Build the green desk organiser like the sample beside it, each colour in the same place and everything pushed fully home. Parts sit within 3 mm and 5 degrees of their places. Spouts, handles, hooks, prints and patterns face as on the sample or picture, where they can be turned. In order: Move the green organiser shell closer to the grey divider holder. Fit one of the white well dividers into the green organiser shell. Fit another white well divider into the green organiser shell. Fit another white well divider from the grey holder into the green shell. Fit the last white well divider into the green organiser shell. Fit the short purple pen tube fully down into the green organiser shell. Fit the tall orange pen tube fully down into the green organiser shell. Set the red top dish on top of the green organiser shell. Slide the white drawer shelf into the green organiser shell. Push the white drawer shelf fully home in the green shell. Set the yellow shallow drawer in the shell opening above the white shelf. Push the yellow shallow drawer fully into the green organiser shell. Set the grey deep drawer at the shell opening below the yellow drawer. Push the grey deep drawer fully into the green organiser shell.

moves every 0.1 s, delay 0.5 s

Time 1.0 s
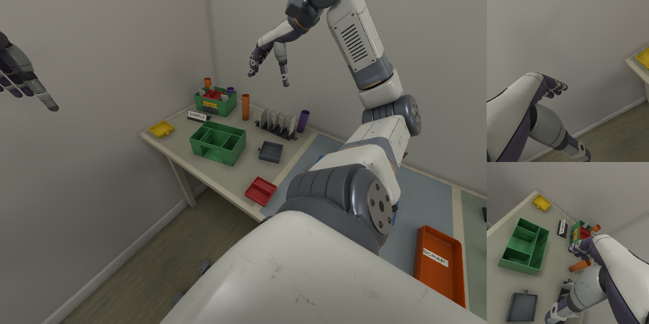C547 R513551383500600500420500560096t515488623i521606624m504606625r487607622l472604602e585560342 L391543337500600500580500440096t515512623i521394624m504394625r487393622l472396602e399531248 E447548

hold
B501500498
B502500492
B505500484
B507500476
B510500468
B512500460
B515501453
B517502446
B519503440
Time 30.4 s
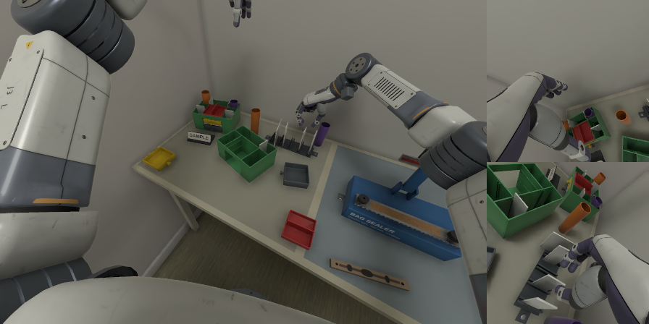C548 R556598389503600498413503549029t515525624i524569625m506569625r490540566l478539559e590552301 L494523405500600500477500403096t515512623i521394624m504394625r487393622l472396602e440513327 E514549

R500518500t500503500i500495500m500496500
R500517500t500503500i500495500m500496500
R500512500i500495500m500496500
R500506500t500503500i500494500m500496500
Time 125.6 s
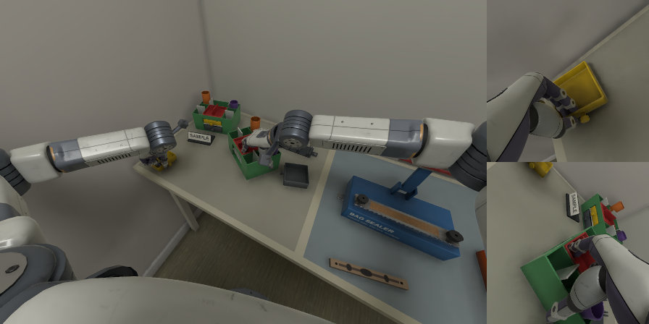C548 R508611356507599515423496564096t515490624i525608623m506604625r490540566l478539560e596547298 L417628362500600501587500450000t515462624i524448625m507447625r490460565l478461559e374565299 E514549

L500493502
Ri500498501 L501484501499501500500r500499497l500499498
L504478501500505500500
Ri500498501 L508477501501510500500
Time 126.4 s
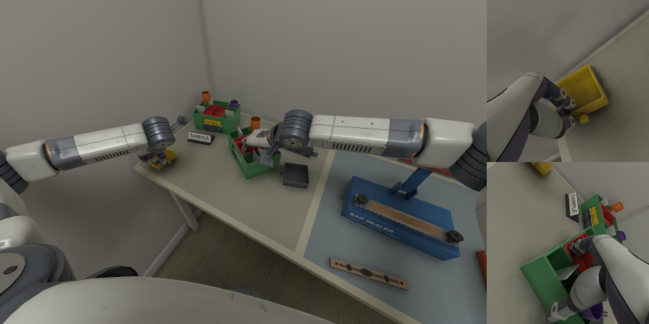C548 R508611356507599516423496564096t515490624i523605625m506604626r490540566l478539560e596547298 L418623362500600500586500449000t514461624i524448626m506447625r490459559l479459553e374564299 E514549

L532500502503543501500
L532500502504544501500
L531500502504543500500
L531501501503543499500
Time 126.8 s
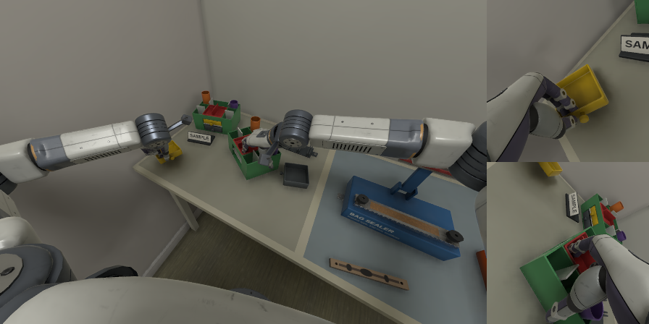C548 R508611356507599515423496564096t515490624i523604625m506603625r490540566l478539560e596547298 L425617362500600503565502424000t514461624i524448626m506447625r490458556l478458551e372562297 E514549

L531500502503543498500e497493496
Ri500499500 L530500502503543498500
L528500503503540497500
L527501503502537497500
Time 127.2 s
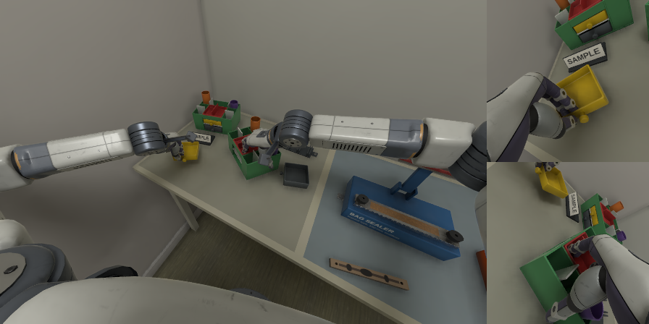C548 R508611356507599515423496564096t515490624i524603625m507603625r490540566l478539560e596547298 L438617363501600508509507401000t514461624i524448626m506447625r490458556l478458551e369561292 E514549

L525500504502536497500
Rm500494502 L525499504502535497500
L521499503502528497500
Ri500501499 L516499503502520498500
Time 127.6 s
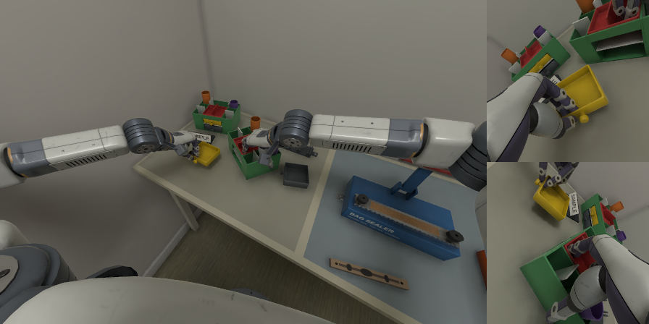C548 R508611356507599515423496564096t515490624i524603625m507603625r490540566l478539560e596547298 L450617363507599509450511414000t514461624i524448626m506447625r490458556l478458551e368558290 E514549

L508501502501511499500
L503501501500505500500
Ri501501499
Ri501502499m501495502
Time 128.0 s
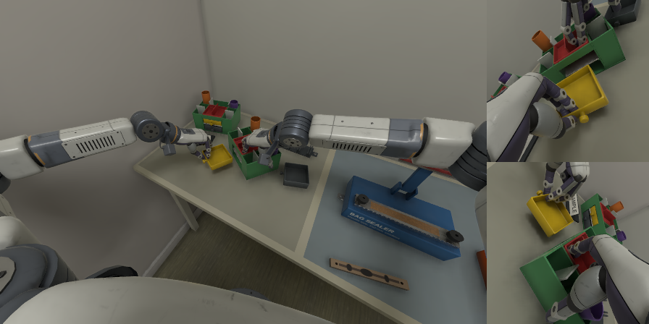C548 R508611356507599515423496564096t515490624i524602625m506603625r490540566l478539560e596547298 L461617364515599506415516449000t514461624i524448626m506447625r490458556l478458551e371560296 E514549

Ri501503498
R503511499i501504498 L503501503499500499500
R502512499i501505498 L507501506497499499500
R502513499i501505497 L509502507497499500500
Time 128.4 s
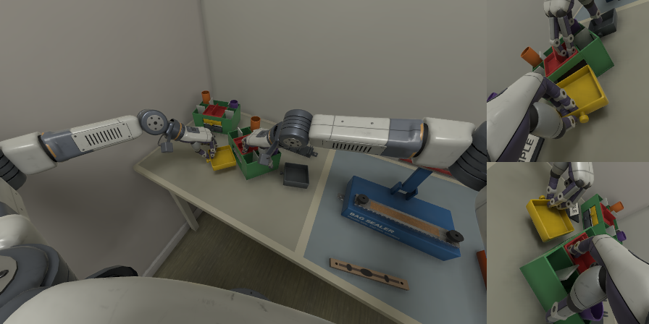C548 R508611356507599515423496564096t515490624i523602625m506603625r490540566l478539560e596547298 L464616364516598505409517462000t514461624i524448626m506447625r490458556l478458551e374562300 E514549

Ri501506497 L508501506
Ri501506497 L505502504t504485495i497509497r500499500
Ri501506497 L501502504
Ri501506497m501495501 L499503504
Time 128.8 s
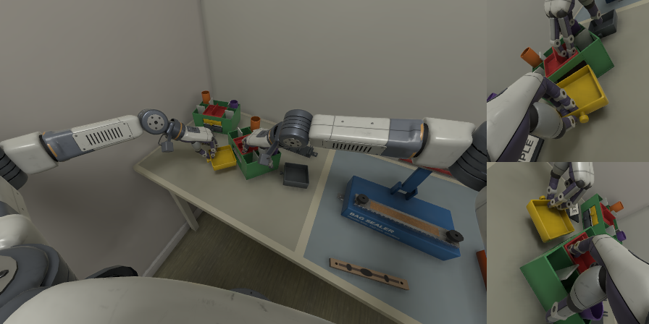C548 R508611356507599515423496564096t515490624i524603625m506604626r490540566l478539560e596547298 L465616364517598505409518462000t514461624i524448626m506447625r490458556l478458551e374562300 E514549

Ri501506497 L499502505
R502512499 L502501504499498500500
Ri501505497 L505501501499494500500
Ri501505497 L507501498500492500500
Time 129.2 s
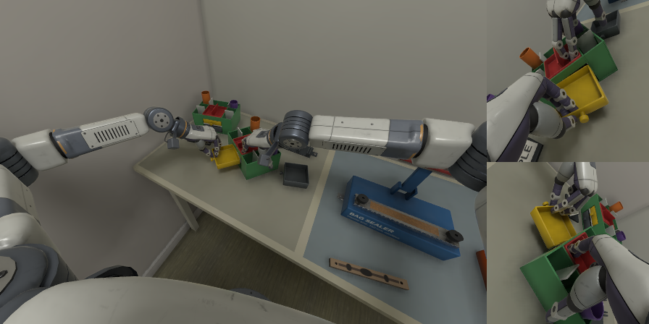C548 R508611356507598516424495564096t515490624i524605624m506604625r490540566l478539560e596548298 L468617366517599503409517461000t515461624i524448626m506447625r490457556l478458551e377563304 E514549

L509500499500492500500
Ri500504497m502494502 L508500500500495500500
Rm502494503 L506501501
Ri500504498
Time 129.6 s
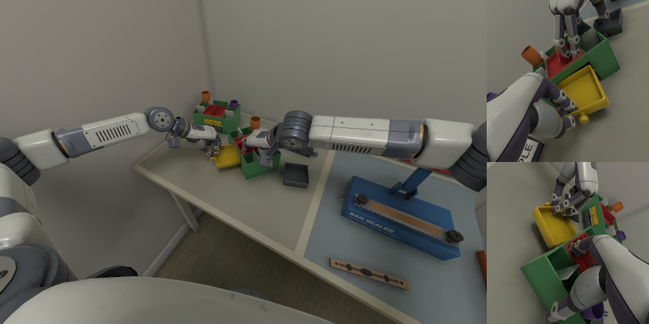C548 R508611356507598516424495564096t515490624i524607624m506604625r490540566l478539560e596548298 L468617367517599502410516459000t515461624i523449626m506447625r490457556l478458551e377563304 E514549

Rm502494503
Ri500499500
Ri500497501 L503501502500499499500
Ri500497501m503495502 L505500502500498499500
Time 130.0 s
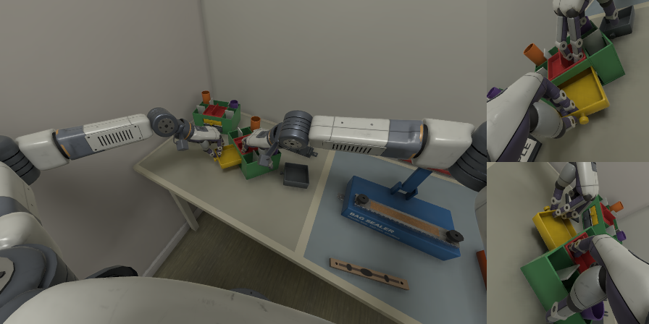C548 R508611356507598516424495564096t515490624i524608624m506604625r490540566l478539560e596548298 L471617366516599504414516451000t514461624i523449626m506447625r490457556l478458551e377562304 E514549

L507500502500498499500
L508500502500498500500
L506500502499498500500
hold
hold
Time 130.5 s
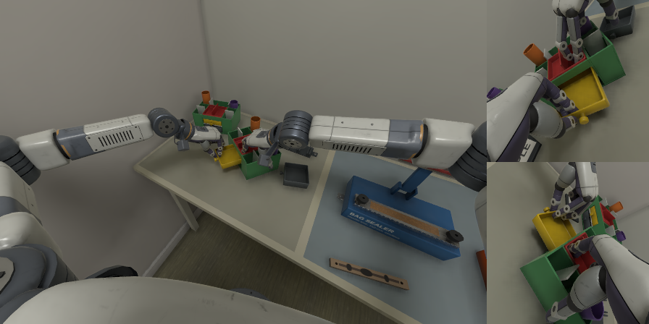C548 R508611356507598516424495564096t515490624i524605625m506603625r490540566l478539560e596548298 L471617366517599504415517450000t514461624i523449626m506447625r490457556l478458551e378563305 E514549

Lt503485494i499507497m500506497
R503512500 L500501502t502493498i499503499m500503499
R504511500 Lt500501500i500499500m500499500
Ri499500499 L499497502t500502500i499498500m500498500
